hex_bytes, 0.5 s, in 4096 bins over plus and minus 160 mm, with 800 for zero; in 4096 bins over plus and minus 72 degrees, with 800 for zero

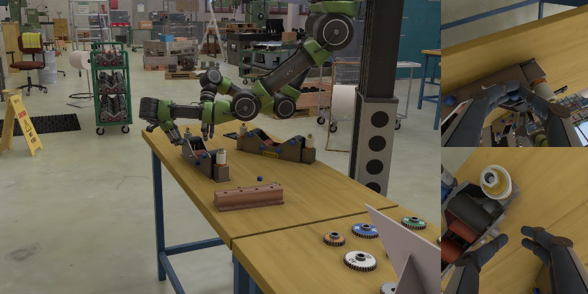R -56 506 1744, 1 100 2, 23 -2 97, 21, tips 0 -19 145, 12 19 146, -12 19 147. L -163 508 1677, 44 83 34, -10 -33 94, 4, tips 0 14 145, 12 -1 144, -12 -14 146. Base. Camera 595, 0 30 95, 100 0 0

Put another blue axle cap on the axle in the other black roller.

800800800800800800D168007EB7F98008008008008008007E680E818800800800FFF80080880C80080080080080F7F9800800800
